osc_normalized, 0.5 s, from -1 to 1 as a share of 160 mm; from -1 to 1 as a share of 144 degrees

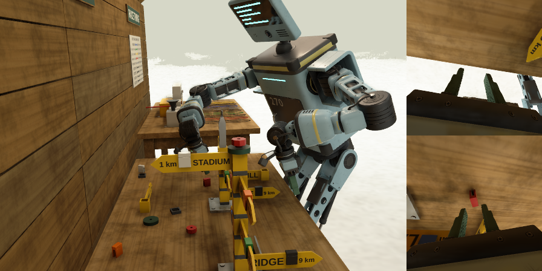R 476 -73 77, -31 1 -95, 1 -100 -1, 31. L 325 365 112, -24 11 -96, -43 -90 0, 44. Base. Camera 1103 1367 610, -39 -89 -23, -91 41 -4

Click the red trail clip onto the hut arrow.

[-0.049, -0.003, -0.276, -0.002, 0.001, 0.003, 0.47, 0.000, 0.000, 0.000, 0.000, 0.000, 0.000, 0.20, 0.000, 0.000, 0.000]
